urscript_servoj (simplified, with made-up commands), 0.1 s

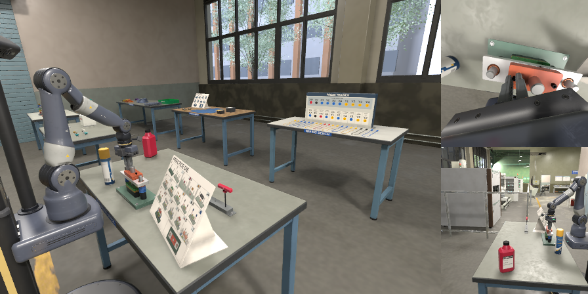R joints -15 13 112 0 54 168, 363 84 146, 2 0 -100, 46 -89 0, 8. Torso joints 471. Base. Camera -31 -1090 580, 63 72 -29, 75 -67 -4
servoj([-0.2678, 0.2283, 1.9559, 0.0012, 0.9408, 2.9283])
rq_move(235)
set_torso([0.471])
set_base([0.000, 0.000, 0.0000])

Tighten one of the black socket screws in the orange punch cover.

servoj([-0.2669, 0.2294, 1.9555, -0.0009, 0.9408, 2.9335])
rq_move(254)
